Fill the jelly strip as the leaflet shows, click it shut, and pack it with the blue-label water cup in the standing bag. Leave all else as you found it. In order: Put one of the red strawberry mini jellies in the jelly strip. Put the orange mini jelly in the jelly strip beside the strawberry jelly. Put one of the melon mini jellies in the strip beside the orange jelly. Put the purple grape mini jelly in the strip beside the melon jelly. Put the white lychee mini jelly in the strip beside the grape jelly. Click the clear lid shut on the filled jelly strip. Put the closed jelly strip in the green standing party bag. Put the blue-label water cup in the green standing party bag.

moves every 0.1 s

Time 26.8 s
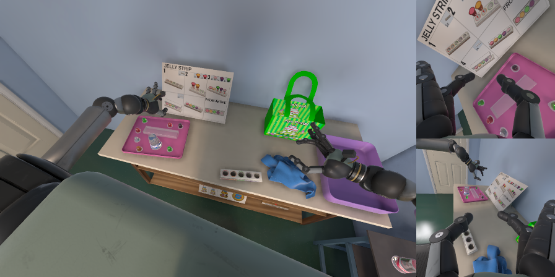C554 R575620322419516556553481582045t500467645i523602630m500530646r477602630e617610207 L437646401523566572553553434040t500530645i523401633m500472647r477401633e387607281 E522555

R488523505469508532500 L500537510489468472500i500498498r500498498
R488524505468507532500 L499540509489470474500
R489528504471507528500 L499545507489475480500e533521502
R491539502475508520500 L500554503489482487500i500497498r500497498e527514506
R494537501482506511500 L500547501492489493500e520508507
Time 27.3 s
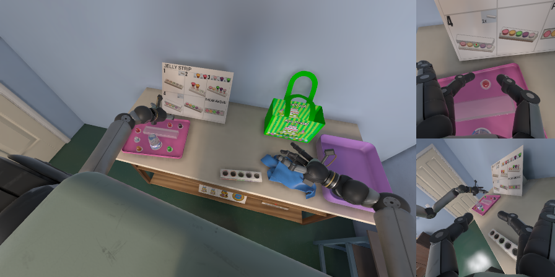C554 R569636325421507561555555564045t500467645i523602630m500530646r477602630e604621209 L437671405516572567594510466040t500530645i523403634m500472647r477403634e405621281 E522555

R498519500492503504500 L500524499i500496496r500496496
R500504499 Li500496496r500496496
Li500497497r500497497
hold
hold
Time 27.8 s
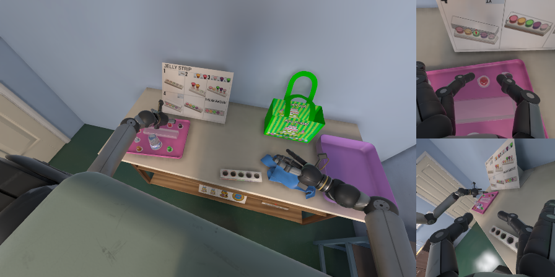C554 R568641326423509563554561558045t500467645i523602630m500530646r477602630e602622209 L437678405515574566595507470040t500530645i523398629m500472647r477398629e408622282 E522555

hold
R501498499
L500498499
hold
hold
hold
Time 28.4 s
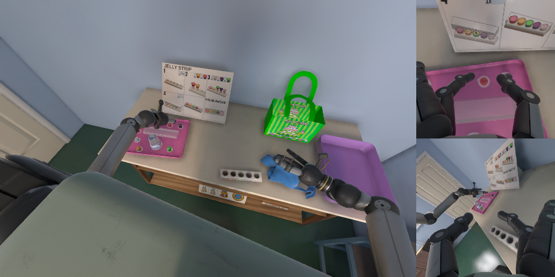C554 R569641326423509563554561558045t500467645i523602630m500530646r477602630e603622209 L437677405515574566595507470040t500530645i523398629m500472647r477398629e407622282 E522555

L496512498t500497500m500503500
L493524497499499500500t500498500
L496525499t500491498i500503503m500514496r500503503
L499519502t500498500i500499500m500502500r500499500
L500513502t500497499i500500501m500504499r500500501
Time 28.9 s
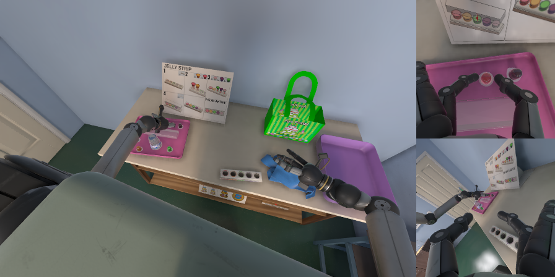C554 R569641326423509563554561558045t500467645i523602630m500530646r477602630e603622209 L435687405515574565595507471026t500525644i523398630m500481645r477398630e410623282 E522555

L500508500t500491498i500503503m500511497r500503503
Lt500500501i500500499m500497501r500500499
Li500499499m500495502r500499499
L500499499m500491503
Lm500496501
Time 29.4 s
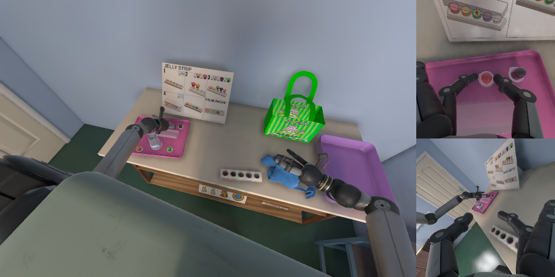C554 R569641326423509563554561558045t500467645i523602630m500530646r477602630e603622209 L435690406515574565595507471028t500524645i523398629m500478647r477398629e410623283 E522555

Lt500498500m500502500
L501501499t500495500m500506500
L501503500
Lt500499500m500502500
L500500499t500495499i500502502m500507498r500502502
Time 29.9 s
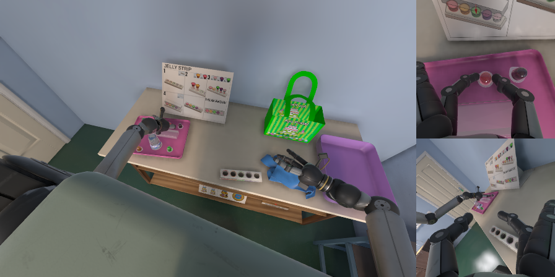C554 R569641326423509563554561558045t500467645i523602630m500530646r477602630e603622209 L435691406515574565595507471021t500521645i523398629m500481647r477398629e411623283 E522555

L500500499t500492497i500506505m500512495r500506505
Lt500490497m500514495
Li500506505r500506505
Li500506505r500506505
Li500506505m500512496r500506505
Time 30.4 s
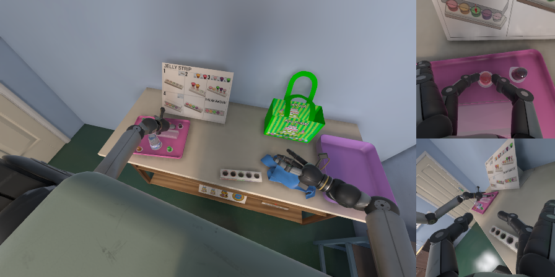C554 R569641326423509563554561558045t500467645i523602630m500530646r477602630e603622209 L435691406515574565595507471018t500519645i523404635m500483646r477404635e411623283 E522555

Li500507505r500507505
Lt500493497m500511496
hold
L500498499t500493498i500502501r500502501
R498498500 L500493499i500502501r500502501
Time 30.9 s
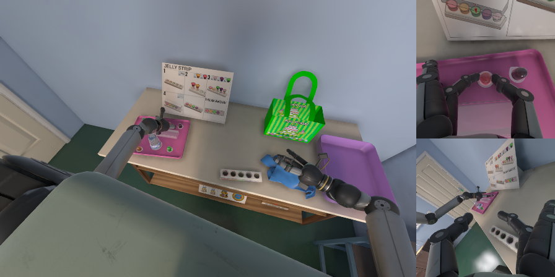C554 R569641326423509563554561558045t500467645i523602630m500530646r477602630e603622209 L435691406515574565595507471018t500519644i523412640m500483646r477412640e411623283 E522555

R496497502 L501486499501502501500t500492498i500502501m500512496r500502501
R495496503 L506476495504509505500i500503502r500503502
R495496503 L512469490508518509500i500504502r500504502e477492492
R495497503 L520472485513528515500t500493497m500511496e470487491
R495498503 L527479482517536520500t500494498i500501501m500510497r500502501
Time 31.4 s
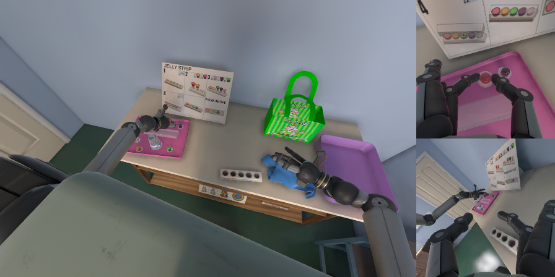C554 R566639327423509563554561558045t500467645i523602630m500530646r477602630e602623210 L441679402522569569582525449018t500519645i523417643m500483646r477417643e402620279 E522555

R495498503 L532482479519539521500i500502501r500502501
R495498504 L535481477520539521500i500501500m500509497r500502501
R495499504 L537481475522539521500i500498499
R495500503 L538482475524538520500i500500499
R495500503 L539483474527537519500t500495498i500501500r500501500
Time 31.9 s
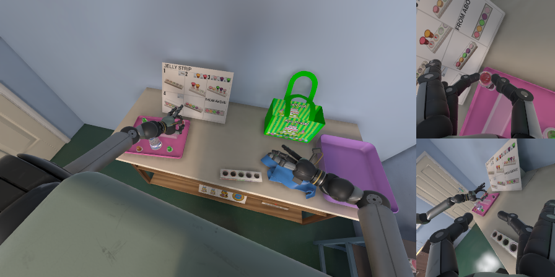C554 R563639330423509563554561558045t500467645i523602630m500530646r477602630e600624212 L461669391547557567512572431018t500519645i523415643m500483646r477419644e389610278 E522555

R495500503 L540482474528536518500i500499499
R495501503 L541483474530534518500i500502501r500501500
R495501503 L541484474532532516500i500503501r500502501
R496501503 L543484473534531514500
R496501503 L543485473536529512500t500494498i500503501m500510497
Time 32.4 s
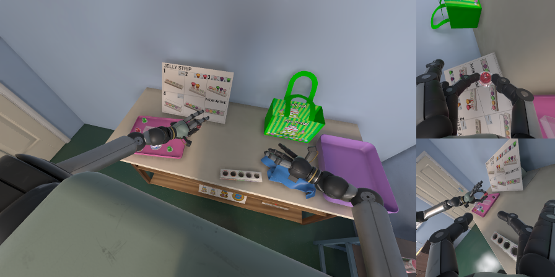C554 R561640332423509563554561558045t500467645i523602630m500530646r477602630e599624214 L485660377572540557456589492018t500519645i523420644m500483646r477421645e386606281 E522555

R495501503 L543486473537527511500
R495501503 L544486472538525510500
R495502503 L544486473539522508500
R495502503 L544487473539520507500
R495501503 L544488472540517506500
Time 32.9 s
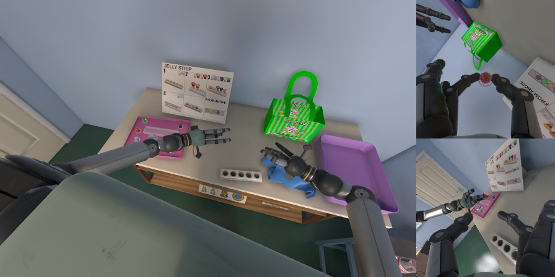C554 R558641335423509563554561558045t500467645i523602630m500530646r477602630e597625216 L510653363589521541455555570018t500519645i523421644m500483646r477421645e391609287 E522555

R496501503 L544488472541515504500
R496502503499500499500 L545488472541513504500m500508497
R495502503 L544488473541511503500
R495502503 L545488472542509502500
R496502503 L541489474539506502500r500499499
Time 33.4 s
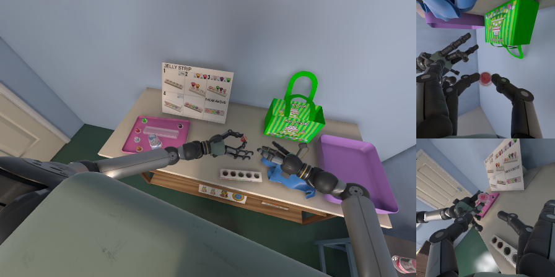C554 R555643337423510563555561558045t500467645i523602630m500530646r477602630e596626218 L535646348596501527474483595018t500519645i523421644m500483646r477421645e404616292 E522555

R497500501 L525493484524503501500m500509497
hold
R499499499 L499499499r500501500
hold
hold
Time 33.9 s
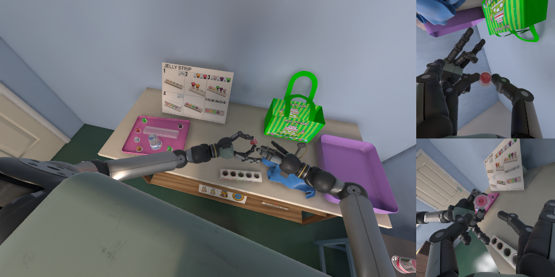C554 R555643337423510563555561558045t500467645i523602630m500530646r477602630e596626219 L542644344597497524477463590018t500519645i523421644m500483646r477422644e408617294 E522555

hold
R490496508501500501500t500503500m500497500
R480493516t500505500m500495500
R480495515t500505500
R486499510t500503499
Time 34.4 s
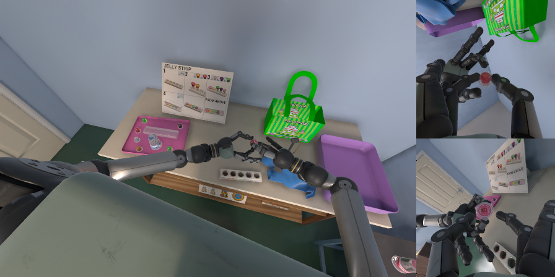C554 R548641342422509563554561558038t500470645i523602630m500527646r477602630e592627223 L542645344597497524477463590018t500519645i523421644m500483646r477422645e408617294 E522555

R493500504t500508498i500498501m500489497r500498501
Rt500501500i500501499m500499500r500501499 L500499498
R500499499t500504500i500500499m500494499r500500499
Rt500498501i500504496m500505502r500504496
Rt500500501i500503497m500501501r500503497
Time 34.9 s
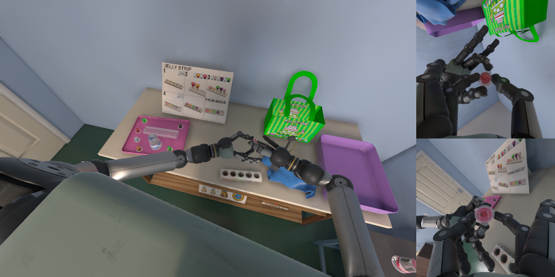C554 R546641344423509563554561558031t500474645i523599633m500523646r477599633e591627224 L542645344597497524477463590018t500519645i523421644m500483646r477422645e408617294 E522555

Rt500503501m500498501
R500500499500500499500t500504500m500495500
Rt500505500m500495500
Rt500505500
R500499499t500503499m500496499
Rt500506498i500502498m500491497r500502498
Rt500509496i500498501m500486494r500498501
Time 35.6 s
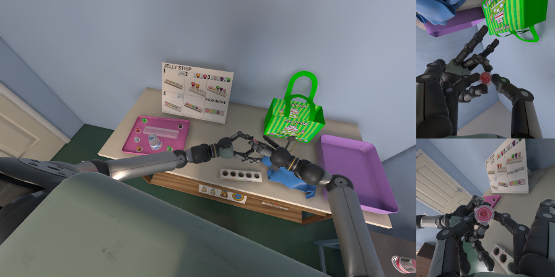C554 R547642344423510563555560558020t500479645i523598633m500517646r477598633e592627224 L542645344597497524477463590018t500519645i523421644m500483646r477422645e408617294 E522555

Rt500510497i500495504m500486495r500495504
Ri500495504r500495504
Rt500510497i500497502m500486495r500497502
Ri500498502r500498502
Rt500509497i500498501m500487495r500498501
Rt500508497i500498501r500498501 Lt500496499m500507498
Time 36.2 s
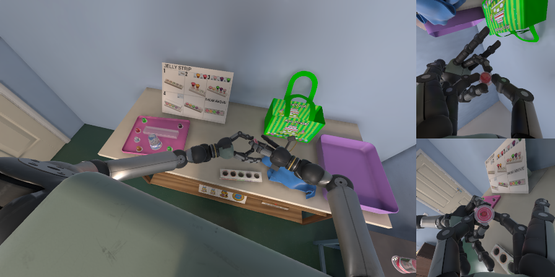C554 R547642344423510563555561558018t500480644i523590639m500516646r477590639e592627224 L542645344597497524477463590018t500519645i523421644m500483646r477422645e408617294 E522555

R500500499m500488496 Lt500499499m500502499
L499500499t500501500m500499500
R500500499 L500501499
R502499498 L496501499t500501500
R511493493 L478504498495499500500t500501500m500499500e484492498
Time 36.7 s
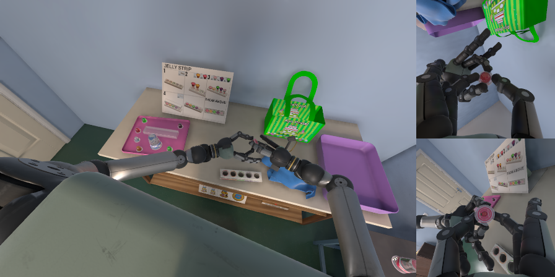C554 R547642344423510563555561558018t500480644i523584643m500516646r477584643e592627224 L541645344597497524477463590021t500520645i523421644m500481647r477422645e408617293 E522555

R518488488500500499500 L459506498488498499500t500504500i500497499m500497500r500497499
R507493488501499493500t500507498 L450501499477495497500t500507500i500490495m500493500r500490495
R490502490502497487500 L448496502466491495500t500508500i500484491m500492500r500486493
R479510492502496485500 L449496504461489494500i500485491r500486492
R476515493502496484500 L449498505460487492500t500504500i500488491r500487491
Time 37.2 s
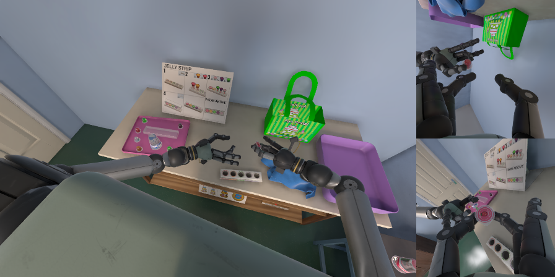C554 R547642339423521561562550561018t500480644i523584643m500516646r477584643e596626221 L516646345593505536464511592036t500527645i523407637m500474647r477409638e389608284 E522555

R475519494503496484500 L450500505461484490500i500492493r500489492
R476521494502496485500 L450501504462482489500i500494495
R477521493502495486500 L451503504462480487500r500495496
R478522493502495486500 L451504504463477486500
R478523493502495486500 L453505504464475484500
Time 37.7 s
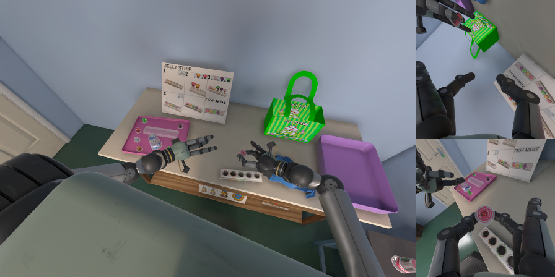C554 R534654336427539556567528568018t500480644i523584643m500516646r477584643e594627221 L488647348579520559449575543039t500529645i523397629m500472647r477398629e374595272 E522555

R478523494501495487500 L454506504466473482500
R479523494501494487500 L456507504469471480500
R480524494501494487500 L457508504470470479500
R480525494501494488500t500506498m500489496 L457508504472469478500e495494484
R480525494501494489500 L458508504474468477500e497496486
